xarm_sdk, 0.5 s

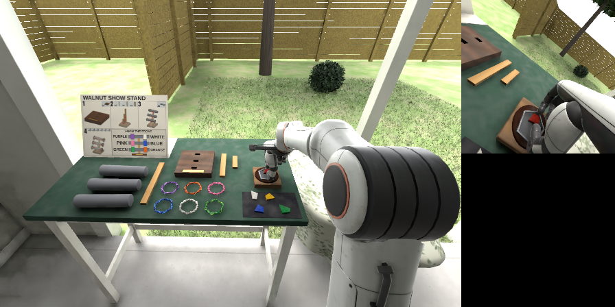R 720 28 36, 0 -1 -100, 100 4 0, 15, tips 24 41 154, 24 92 157, 9 62 106, -14 57 93, -30 56 85. Base. Camera 29 160 618, 81 4 -58, 5 -100 0
arm.set_servo_cartesian([720.2, 28.2, 35.5, 179.9, 0.4, 92.2])
arm.set_gripper_position(91)
arm.move_thumb(24.4, 41.0, 154.4)
arm.move_index(24.3, 92.2, 156.6)
arm.move_middle(8.7, 61.7, 105.5)
arm.move_ring(-13.9, 57.3, 93.4)
arm.move_little(-30.4, 55.8, 84.7)
base.move(0.0, 0.0, 0.0)

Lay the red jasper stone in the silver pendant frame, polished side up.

arm.set_servo_cartesian([721.3, 28.6, 34.5, 179.9, 0.4, 92.2])
arm.set_gripper_position(23)
arm.move_thumb(24.5, 46.8, 154.5)
arm.move_index(25.3, 82.3, 156.5)
arm.move_middle(8.3, 61.9, 105.1)
arm.move_ring(-13.9, 57.4, 92.6)
arm.move_little(-30.2, 55.8, 84.8)
base.move(-0.2, 0.0, 0.0)
